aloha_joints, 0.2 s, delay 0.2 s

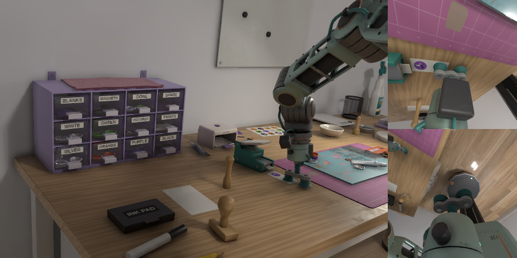R joints 140 -7 66 87 60 -51 8, 453 71 350, 0 0 -100, 0 -100 0, 40. L joints 96 4 -27 52 -47 -42 -17, 639 329 4, -10 -13 -99, -65 -74 17, 0. Torso joints 635. Camera -321 494 387, 96 11 -27, 14 -99 9
[1.678, 0.075, -0.470, 0.913, -0.819, -0.732, -0.292, 0.00, 2.445, -0.127, 1.150, 1.521, 1.049, -0.890, 0.131, 1.00, 0.635]

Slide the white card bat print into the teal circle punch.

[1.710, 0.026, -0.506, 0.994, -0.810, -0.679, -0.299, 0.00, 2.445, -0.124, 1.151, 1.525, 1.049, -0.889, 0.132, 1.00, 0.635]
